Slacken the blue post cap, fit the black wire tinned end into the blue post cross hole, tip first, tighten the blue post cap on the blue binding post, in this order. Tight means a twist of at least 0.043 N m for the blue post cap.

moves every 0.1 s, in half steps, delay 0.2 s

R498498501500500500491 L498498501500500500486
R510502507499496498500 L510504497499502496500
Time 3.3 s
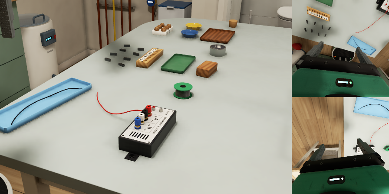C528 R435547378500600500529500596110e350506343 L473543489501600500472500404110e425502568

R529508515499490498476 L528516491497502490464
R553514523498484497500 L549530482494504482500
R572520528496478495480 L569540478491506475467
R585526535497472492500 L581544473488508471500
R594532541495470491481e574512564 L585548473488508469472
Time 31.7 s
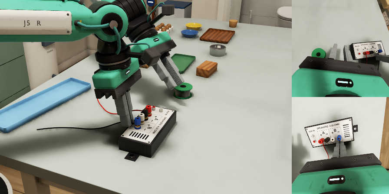C528 R489599405517598492458500409001e390535384 L518590436555571455437500422022e433537536

hold
R499498498500500500521
hold
hold
hold
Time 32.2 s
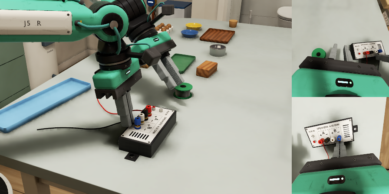C528 R489599404517598493458500409001e390535384 L518590437555571455437500422022e433537536

hold
hold
hold
hold
R494474502500502500500
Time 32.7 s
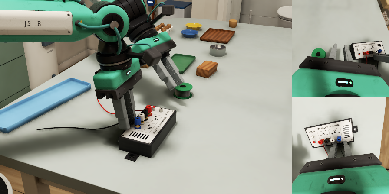C528 R489599404517598492458500409022e390535384 L518590436555571455437500422022e433537536

R494450502500506500500
R497440500503518498500
R502448496507534500500e505474519
R505466494512556499500
R508478494515572496500
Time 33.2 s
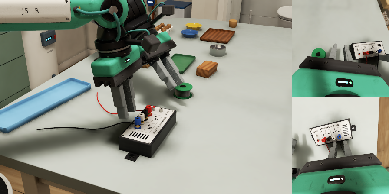C528 R489591404517598492453501412022e390532383 L518590436555571455437500422022e433537536

R510490493518580497500
R511492491518582497500
R511492491518582497500
R510496490516578495500
R505510494512560496500e509512518
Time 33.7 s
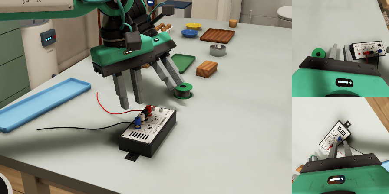C528 R492586402515599496410512458022e391530387 L518590436555571455437500422022e433537536

R502524496508538497500e507514515
R499520498503518498500
hold
R497496500500500500500
hold
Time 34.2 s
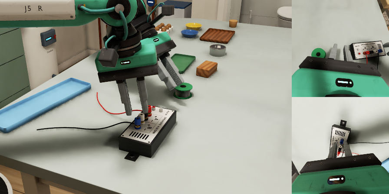C528 R494589401517598498402517504022e392532388 L518590436555571455437500422022e433538536

hold
hold
R496498501
hold
R493496500
hold
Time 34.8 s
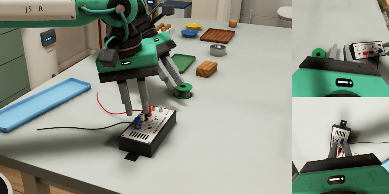C528 R495589401517599498402517504022e392532389 L518590436555571455437500422022e433537536

hold
hold
R497512502500500500497
R497524502
R497528502
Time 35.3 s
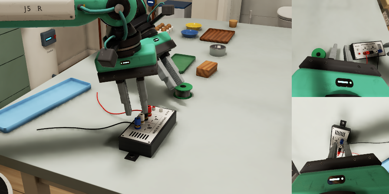C528 R494589400517598498402517504022e392532388 L518590436555571455437500422022e433537536

R496524501
R496512501
R496502501500500500490
hold
hold
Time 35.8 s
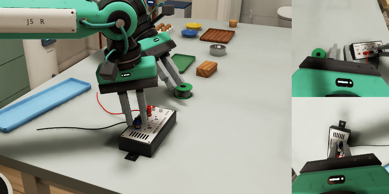C528 R494595401517599498402517504013e392535388 L518590436555571455437500422022e433537536

hold
R496498501502508499495
R493498500507544500504
R491498502513582497500
R491498502518606497500
R492498503519610498500e502500506
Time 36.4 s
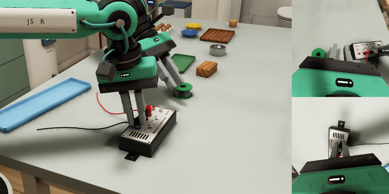C528 R494595401517599498403517517013e392535389 L518590436555571455437500422022e433537536

R492498503520610500500e503498510
R494498505517602499500e505500509
R494498502512566499500e503502510 Le500506490
R496498501504524499510
R496498501500504500507
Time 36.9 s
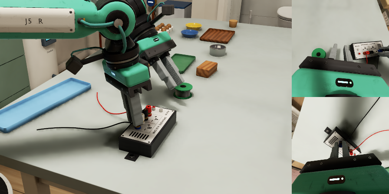C528 R493595401517598498460509591012e391535387 L518590437555571455437500422022e433537536

hold
hold
R497496500500492500500
R497496500493454500500
R498498497486410501500
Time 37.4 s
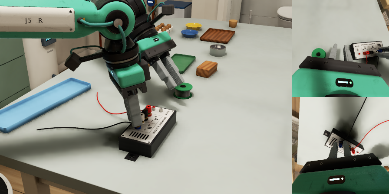C528 R493595402517598498470507595019e391534387 L518590436555570455437500422022e433537536

R498498497481388502500
R500498497480384500500e508506517
R502496499480382500500
R500496500480384500500
R500498503480390500500
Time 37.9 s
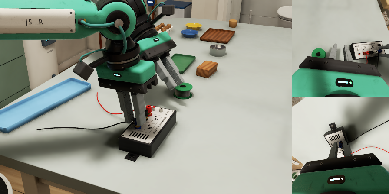C528 R494595401517599499414516548019e392535387 L518590436555571455437500422022e433537536

R501498502483402501500e510504523
R498498501490438500500
R497496500496478501490
hold
hold
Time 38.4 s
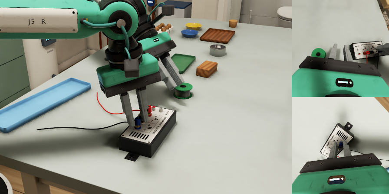C528 R495595401517599498409515462019e392535389 L518590436555571455437500422022e433537536

hold
R496496501502508499496
R494498499508546497500
R492498499515586496504
R490498500519608498500e501502502
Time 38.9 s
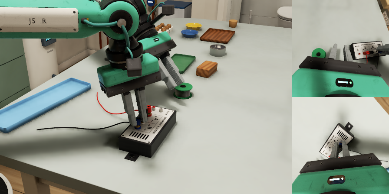C528 R495595401516599498409515462013e393535390 L518590437555571455437500422022e433537536

R491498502520616500500e503500508
R491498502520618500500e503502508
R492498503519616498500e503506508
R492498503519610498500e500504507
R492498503517600499500e502502509
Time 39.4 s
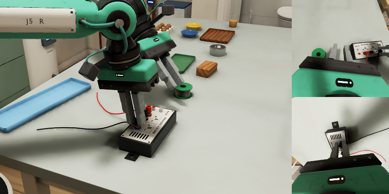C528 R494595401517599498417515553013e392535388 L518590437555571455437500422022e433537536

R494498502510562500500
hold
hold
R496498501
R496498501500500500500
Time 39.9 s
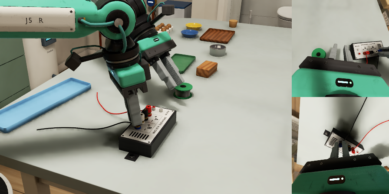C528 R493595401517599498469507595012e391534387 L518590437555571455437500422022e433537536

hold
R496498501500500500510
R496498501500500500507
hold
hold
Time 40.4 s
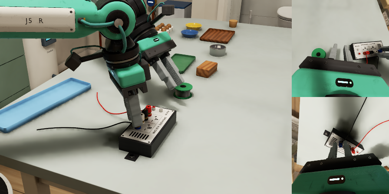C528 R493595402517599498469507595022e391534387 L518590436555571455437500422022e433537536

R496498501499492498500
R497498500492454499500
R498496497486412501500
R499496496481388502500
R500498497480384500500e507504520 Le500506493
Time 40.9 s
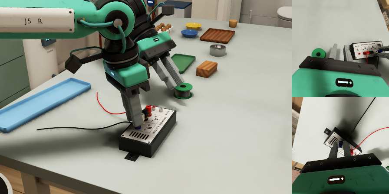C528 R493595401517598498449511586019e391535387 L518590436555571455437500422022e433537536

R502498499480384500500
R502496499480384500500
R500496503481388502500
R500498503483402501500e509504521
R498498501490440500500
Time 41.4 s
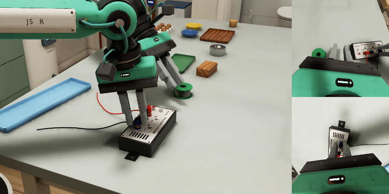C528 R494595401517599499402517497019e392535388 L518590437555570455437500422022e433537536

R497496500494476499490
R496498501
hold
hold
R494498499503508500496
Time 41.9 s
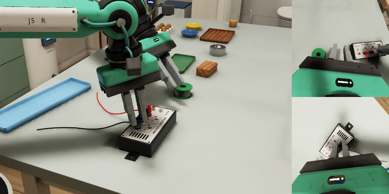C528 R495595401517598498409515460013e392535390 L518590436555571455437500422022e433537536

R494498499509546498500
R492498499514588499500
R492498499519610498500e502504503
R491500502519614498500
R491500502519616498500
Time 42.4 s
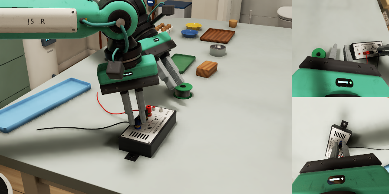C528 R494595401517599498401517502013e392536389 L518590437555571455437500422022e433537536

R492498503519616498500e502502503
R492498503519612498500e502498506
R492498503517598499500e503500508
R492498503512562499504e505504509
R494498502506524501510
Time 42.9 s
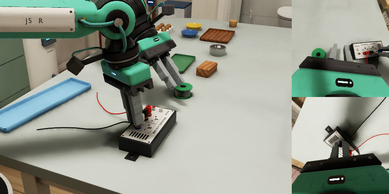C528 R493595401518598498452510587012e391535387 L518590436555571455437500422022e433536536

R494498502501504502507
R496498501
hold
R497498500499492498500
R497498500492452499500
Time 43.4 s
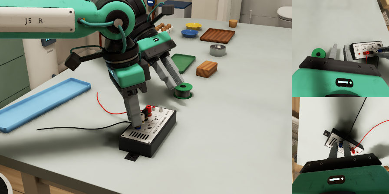C528 R493595401517599498470507595019e391535387 L518590436555570455437500422022e433537536

R498496497486410501500
R498496497481390502500e508506517
R500498497480386500500
R502498499480384500500
R500498500478384501500
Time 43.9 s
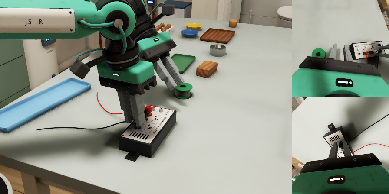C528 R493595401517599498419515557019e391535387 L518590437555571455437500422022e433537536

R501496502481388502500e508502524
R501496502483402501500
R498496501490438500500
R496498501497478500490
hold
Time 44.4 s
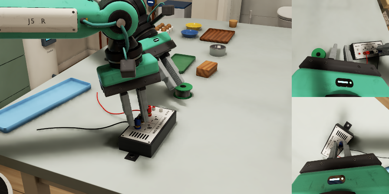C528 R495595401517599498406516470019e392535389 L518590436555571455437500422022e433537536

hold
hold
R494498499500508500496
R494498499507544500500
R492498499514586499500
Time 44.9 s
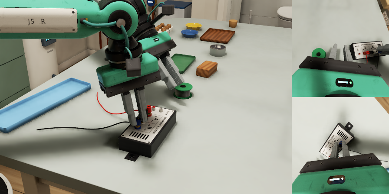C528 R495595401517599499409515461013e392536389 L518590437555571455437500422022e433537536

R492498499519610498500e502500503
R490498500519616498500
R491498502519616498500
R491498502520616500500e504504505
R492498503520610500500e503502508
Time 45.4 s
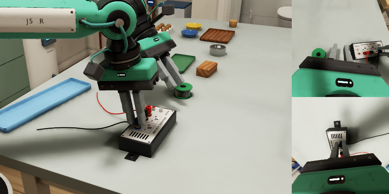C528 R494595401517598498411517543013e392535388 L518590437555571455437500422022e433536536

R492498503517600499500e503502508
R492498503510564500500e503504510
R494498502504524499504e506506511
hold
hold
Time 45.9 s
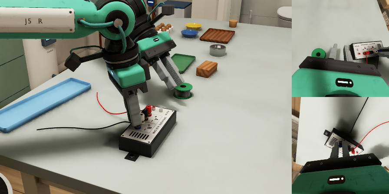C528 R493595401517599498469507595012e391535387 L518590436555571455437500422022e433536536

hold
hold
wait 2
R497498502500500500510
R497498502500500500507
hold
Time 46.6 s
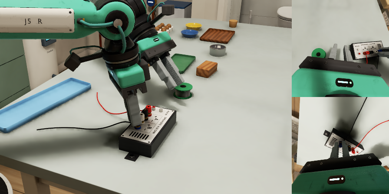C528 R493595401517599499469507595012e391535386 L518590436555571455437500422022e433537536

hold
R496498498494476499500
R498498497487430500500
R499498496483398501500e508508517
R500498497481386502500
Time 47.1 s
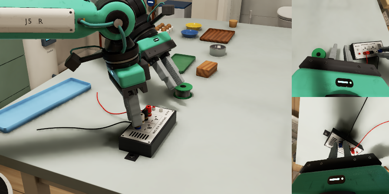C528 R493595402517598498463508593019e391535387 L518590437555571455437500422022e433537536

R500496500480382500500
R500498500480382500500e507504520 Le500508493
R500498500480386500500
R501496502480392500500
R498496501486420501500
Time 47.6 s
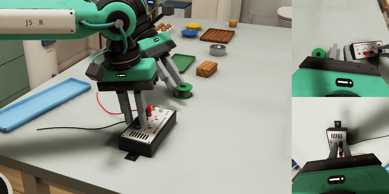C528 R494595401517599499403517517019e392535388 L518590436555571455437500422022e433537536

R498498501493460500500
R497498500497488500490
hold
hold
hold
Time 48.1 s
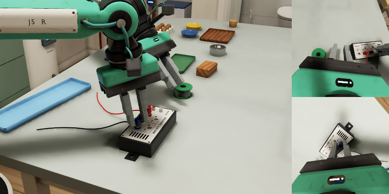C528 R495595401517599498410515460013e392536390 L518590436555571455437500422022e433537536

R494498499504526499496
R493498500512570499500e502500506
R492498499519602498500
R492498499520614497500
R490500500520616500500e502504503
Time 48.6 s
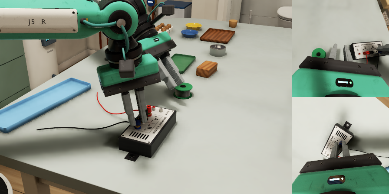C528 R494595401517599498403516481013e392536389 L518590437555571455437500422022e433537536

R490500503520616500500e503502508
R491500505520614500500e505504509
R492500506519610498500e503502508
R494498505514584499500
R495498504507542500500
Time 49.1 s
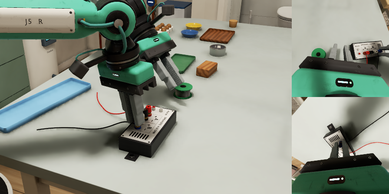C528 R493595401517598498429514569013e391535387 L518590436555571455437500422022e433537536

R497498502503512500504
hold
hold
hold
hold
